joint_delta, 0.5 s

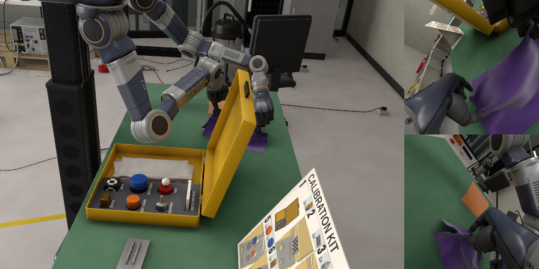R joints 15 31 -68 95 40 -66 -40, 394 103 113, 26 3 -97, -4 100 2, 0, tips 15 39 123, 17 52 125, 7 45 63, -10 43 56, -22 41 51. L joints 31 49 -69 58 80 -62 -80, 559 101 53, 16 -1 -99, -4 100 -2, 33, tips 15 -14 124, 15 -80 125, 7 -43 74, -10 -40 66, -21 -39 59. Torso joints 664. Base. Camera 427 -1230 771, -5 86 -50, 99 9 6

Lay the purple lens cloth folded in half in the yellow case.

Rt504531484i506470483m500500500r500500500l501500500 L484509505480514474514510t500508500i500492500l500500499
